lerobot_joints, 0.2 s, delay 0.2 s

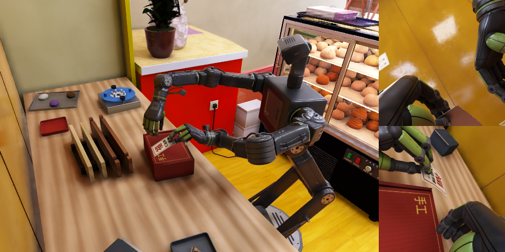R joints 99 3 -86 37 108 -69 -30, 641 20 154, -2 -4 -100, 47 88 -5, 35, tips 15 22 124, 21 72 125, 4 72 125, -12 73 121, -27 74 109. L joints 98 33 -120 115 -20 -100 114, 593 145 185, 92 17 -34, -34 -6 -94, 0, tips 15 -42 124, 24 -53 125, 6 -53 125, -10 -42 56, -22 -42 51. Torso joints 425. Base. Camera 678 1060 820, -14 -84 -52, -99 15 3
{"right_j1.pos": 98.6, "right_j2.pos": 3.2, "right_j3.pos": -86.4, "right_j4.pos": 36.8, "right_j5.pos": 108.3, "right_j6.pos": -68.7, "right_j7.pos": -29.9, "right_grip.pos": 37, "right_thumb_x.pos": 15.0, "right_thumb_y.pos": 21.7, "right_thumb_z.pos": 124.3, "right_index_x.pos": 21.0, "right_index_y.pos": 71.9, "right_index_z.pos": 125.4, "right_middle_x.pos": 3.8, "right_middle_y.pos": 71.6, "right_middle_z.pos": 125.2, "right_ring_x.pos": -12.5, "right_ring_y.pos": 72.5, "right_ring_z.pos": 121.5, "right_little_x.pos": -27.4, "right_little_y.pos": 74.5, "right_little_z.pos": 109.2, "left_j1.pos": 97.7, "left_j2.pos": 32.6, "left_j3.pos": -120.0, "left_j4.pos": 115.1, "left_j5.pos": -19.8, "left_j6.pos": -99.6, "left_j7.pos": 114.3, "left_grip.pos": 0, "left_thumb_x.pos": 14.9, "left_thumb_y.pos": -41.9, "left_thumb_z.pos": 123.9, "left_index_x.pos": 23.7, "left_index_y.pos": -52.7, "left_index_z.pos": 125.1, "left_middle_x.pos": 6.4, "left_middle_y.pos": -52.7, "left_middle_z.pos": 125.2, "left_ring_x.pos": -9.7, "left_ring_y.pos": -42.4, "left_ring_z.pos": 56.0, "left_little_x.pos": -22.1, "left_little_y.pos": -42.1, "left_little_z.pos": 50.9, "t1.pos": 425.3, "forward.pos": 0.0, "left.pos": 0.0, "turn_left.pos": 0.0}

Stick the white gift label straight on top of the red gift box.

{"right_j1.pos": 98.2, "right_j2.pos": 3.0, "right_j3.pos": -85.6, "right_j4.pos": 35.8, "right_j5.pos": 108.1, "right_j6.pos": -68.9, "right_j7.pos": -30.6, "right_grip.pos": 37, "right_thumb_x.pos": 15.1, "right_thumb_y.pos": 21.4, "right_thumb_z.pos": 124.5, "right_index_x.pos": 21.0, "right_index_y.pos": 71.7, "right_index_z.pos": 125.4, "right_middle_x.pos": 3.8, "right_middle_y.pos": 72.0, "right_middle_z.pos": 125.2, "right_ring_x.pos": -12.6, "right_ring_y.pos": 72.7, "right_ring_z.pos": 121.5, "right_little_x.pos": -27.2, "right_little_y.pos": 74.9, "right_little_z.pos": 109.3, "left_j1.pos": 91.0, "left_j2.pos": 24.5, "left_j3.pos": -117.3, "left_j4.pos": 113.2, "left_j5.pos": -22.1, "left_j6.pos": -104.2, "left_j7.pos": 110.7, "left_grip.pos": 0, "left_thumb_x.pos": 16.2, "left_thumb_y.pos": -54.1, "left_thumb_z.pos": 119.5, "left_index_x.pos": 22.0, "left_index_y.pos": -46.3, "left_index_z.pos": 122.3, "left_middle_x.pos": 5.7, "left_middle_y.pos": -45.4, "left_middle_z.pos": 121.5, "left_ring_x.pos": -9.8, "left_ring_y.pos": -42.5, "left_ring_z.pos": 55.8, "left_little_x.pos": -21.8, "left_little_y.pos": -42.1, "left_little_z.pos": 50.8, "t1.pos": 425.6, "forward.pos": 0.0, "left.pos": 0.0, "turn_left.pos": 0.0}
